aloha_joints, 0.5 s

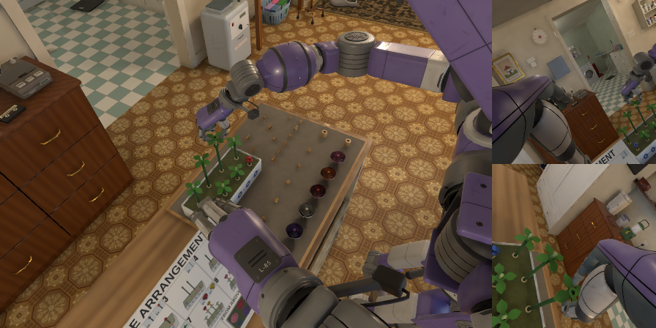R joints 100 18 -82 69 64 -58 12, 642 1 229, 11 -13 -99, 76 64 0, 15, tips 15 26 124, 15 67 125, 6 44 70, -10 41 63. L joints 104 116 -52 124 125 -52 -6, 343 350 501, 40 -27 -88, -83 29 -47, 96, tips 15 12 123, 21 -106 124, 4 -106 125, -13 -107 122. Torso joints 486. Base. Camera 223 503 909, 33 -52 -78, -88 -46 -7
[1.808, 2.019, -0.900, 2.167, 2.184, -0.902, -0.104, 1.00, 0.015, 0.012, 0.123, 0.021, -0.106, 0.124, 0.004, -0.106, 0.125, -0.013, -0.107, 0.122, 1.751, 0.306, -1.430, 1.210, 1.114, -1.008, 0.214, 0.15, 0.015, 0.026, 0.124, 0.015, 0.067, 0.125, 0.006, 0.044, 0.070, -0.010, 0.041, 0.063, 0.486, 0.000, 0.000, 0.000]

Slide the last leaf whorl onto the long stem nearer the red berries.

[1.808, 2.019, -0.900, 2.167, 2.184, -0.902, -0.104, 1.00, 0.015, 0.012, 0.123, 0.021, -0.106, 0.124, 0.004, -0.106, 0.125, -0.013, -0.107, 0.122, 1.717, 0.299, -1.437, 1.192, 1.092, -0.980, 0.211, 0.12, 0.015, 0.028, 0.123, 0.015, 0.065, 0.125, 0.006, 0.044, 0.071, -0.010, 0.041, 0.063, 0.486, 0.000, 0.000, 0.000]
